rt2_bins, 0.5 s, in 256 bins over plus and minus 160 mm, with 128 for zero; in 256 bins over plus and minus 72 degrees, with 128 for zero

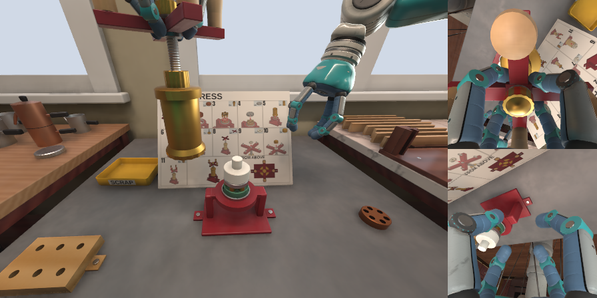R 470 -171 199, -13 31 -94, -93 -36 2, 52, tips 0 -37 123, 29 0 123, 0 29 124, -29 0 123. L 416 70 357, 0 0 -100, 22 97 0, 29, tips 0 19 121, 23 0 122, 0 -23 122, -19 0 121. Base. Head 0 28. Camera 169 0 310, 88 0 -47, 0 -100 0

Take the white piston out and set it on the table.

0 108 179 129 98 116 169 202 128 134 128 126 128 128 128 126 128 131 128 128 132 222 117 128 128 128 227 128 129 128 128 128 128 128 128 128 128 128 129 128 128 128 128 128
